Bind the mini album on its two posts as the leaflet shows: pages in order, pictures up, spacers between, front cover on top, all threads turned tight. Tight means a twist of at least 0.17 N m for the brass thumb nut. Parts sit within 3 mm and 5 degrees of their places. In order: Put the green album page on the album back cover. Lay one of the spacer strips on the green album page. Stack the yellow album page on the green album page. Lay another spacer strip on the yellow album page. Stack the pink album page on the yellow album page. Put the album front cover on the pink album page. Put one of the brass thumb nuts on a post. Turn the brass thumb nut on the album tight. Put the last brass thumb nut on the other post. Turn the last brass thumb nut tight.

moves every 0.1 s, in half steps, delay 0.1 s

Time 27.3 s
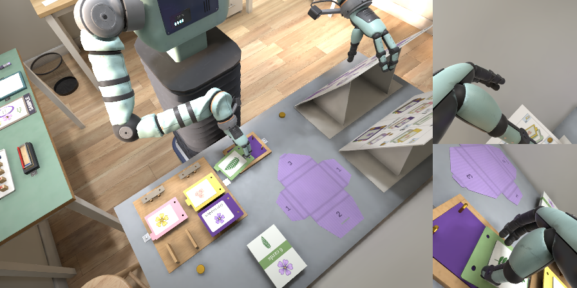C560 R506694352502600497557496418042t513510604i518567605m504563605e419651352 L579608359519590461460543581081t513510603i518411604m503411605e587613456

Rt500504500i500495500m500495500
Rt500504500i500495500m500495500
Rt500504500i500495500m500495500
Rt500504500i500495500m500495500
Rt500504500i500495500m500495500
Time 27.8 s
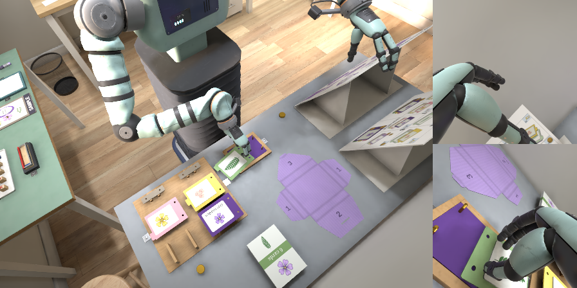C560 R506694352502600497557496418029t513516604i518559605m504556606e419651352 L579608359519590461460543581081t513510603i518411604m503411605e587613456

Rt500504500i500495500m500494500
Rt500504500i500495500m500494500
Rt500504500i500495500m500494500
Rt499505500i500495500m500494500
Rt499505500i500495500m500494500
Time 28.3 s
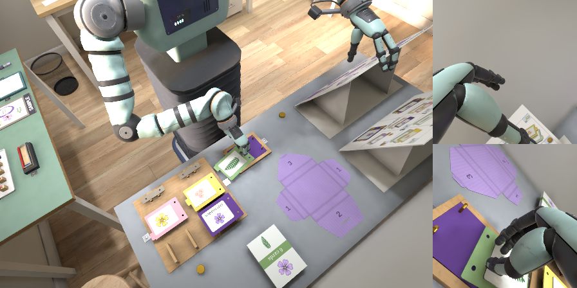C560 R506694352502600497557496418016t513522604i518552605m504548606e419651352 L579608359519590461460543581081t513510603i518411604m503411605e587613456

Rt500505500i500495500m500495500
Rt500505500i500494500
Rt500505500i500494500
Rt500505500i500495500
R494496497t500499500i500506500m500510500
